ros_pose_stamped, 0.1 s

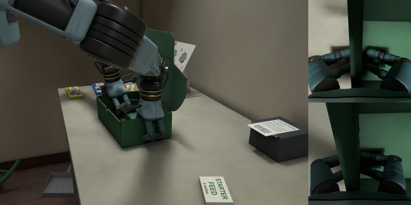R 444 -104 4, -5 -2 -100, -9 100 -1, 3, tips 19 -14 107, 19 5 107, -19 5 107, -19 -14 108. L 417 131 9, 19 2 -98, 11 -99 0, 26, tips 19 21 109, 19 -21 109, -19 -21 109, -19 21 109. Base. Camera 193 -816 391, 33 88 -33, 94 -35 1
right_pose: {position: {x: 0.4435, y: -0.1040, z: 0.0043}, orientation: {x: 0.045, y: -0.999, z: 0.007, w: 0.027}}
right_gripper: {position: 0.0028}
right_thumb: {thumb_x: 0.0186, thumb_y: -0.0142, thumb_z: 0.1073}
right_index: {index_x: 0.0186, index_y: 0.0048, index_z: 0.1072}
right_middle: {middle_x: -0.0186, middle_y: 0.0052, middle_z: 0.1073}
right_ring: {ring_x: -0.0186, ring_y: -0.0138, ring_z: 0.1081}
left_pose: {position: {x: 0.4174, y: 0.1313, z: 0.0090}, orientation: {x: -0.994, y: -0.054, z: -0.096, w: 0.004}}
left_gripper: {position: 0.0260}
left_thumb: {thumb_x: 0.0186, thumb_y: 0.0209, thumb_z: 0.1090}
left_index: {index_x: 0.0186, index_y: -0.0212, index_z: 0.1090}
left_middle: {middle_x: -0.0186, middle_y: -0.0212, middle_z: 0.1090}
left_ring: {ring_x: -0.0186, ring_y: 0.0208, ring_z: 0.1090}
base: {forward: 0.0000, left: 0.0000, turn_left: 0.000}

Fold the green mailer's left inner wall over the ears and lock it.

right_pose: {position: {x: 0.4428, y: -0.1054, z: -0.0019}, orientation: {x: 0.043, y: -0.998, z: 0.002, w: 0.036}}
right_gripper: {position: 0.0000}
right_thumb: {thumb_x: 0.0186, thumb_y: -0.0034, thumb_z: 0.0985}
right_index: {index_x: 0.0186, index_y: -0.0102, index_z: 0.0915}
right_middle: {middle_x: -0.0186, middle_y: -0.0099, middle_z: 0.0917}
right_ring: {ring_x: -0.0186, ring_y: 0.0037, ring_z: 0.0923}
left_pose: {position: {x: 0.4189, y: 0.1326, z: 0.0031}, orientation: {x: -0.993, y: -0.054, z: -0.105, w: 0.005}}
left_gripper: {position: 0.0255}
left_index: {index_x: 0.0186, index_y: -0.0207, index_z: 0.1085}
left_middle: {middle_x: -0.0186, middle_y: -0.0207, middle_z: 0.1089}
left_ring: {ring_x: -0.0186, ring_y: 0.0206, ring_z: 0.1089}
